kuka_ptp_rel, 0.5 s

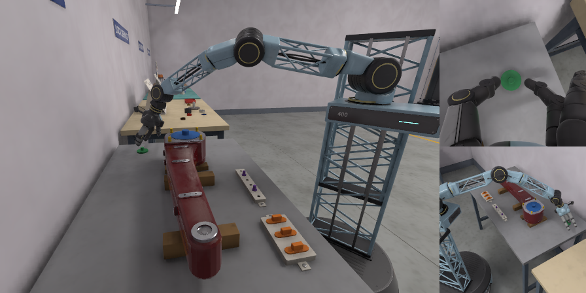R joints 50 74 -27 51 41 33 69, 557 -903 69, 22 -42 -88, -87 -49 2, 48, tips 0 -37 176, 30 121 160, 0 35 178, -30 123 159. Torso joints 572. Camera 1149 125 441, -72 -60 -34, -64 76 1

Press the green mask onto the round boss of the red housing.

PTP_REL {A1 0.15, A2 0.29, A3 0.00, A4 -0.46, A5 -0.06, A6 0.14, A7 0.12}
GRIP(47.0)
SET_thumb({thumb_x 0.0, thumb_y 1.4, thumb_z -0.1})
SET_index({index_x 0.0, index_y -1.3, index_z 1.2})
SET_middle({middle_x 0.0, middle_y -2.4, middle_z -0.1})
